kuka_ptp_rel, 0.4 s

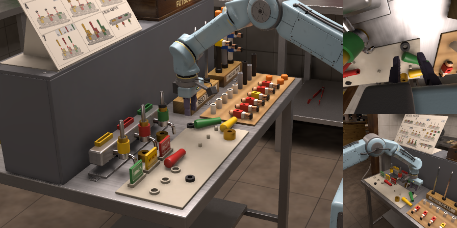R joints 18 63 4 63 -22 64 -30, 698 -185 68, 0 -1 -100, -1 -100 1, 34. Torso joints 575. Base. Camera 8 1260 741, 42 -82 -39, -89 -44 -4

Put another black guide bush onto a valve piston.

PTP_REL {A1 -0.10, A2 3.12, A3 -0.03, A4 -0.45, A5 0.76, A6 -3.22, A7 1.23}
